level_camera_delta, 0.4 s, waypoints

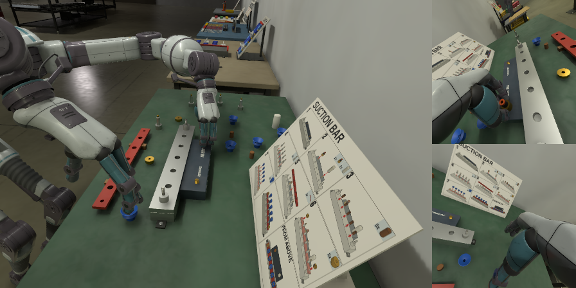R -193 317 331, -1 100 0, 92 0 -39, 119, tips 21 -14 152, 30 130 154, 6 130 155. L -14 441 708, 1 100 -1, -31 1 95, 11, tips 19 -39 152, 34 -77 155, 9 -65 152. Base. Camera 497, 3 54 84, 100 -5 0

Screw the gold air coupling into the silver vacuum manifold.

R498500500501499500500i500500500m500500500 L494499498501535501489t504478494i496521493m500503499 B500500500
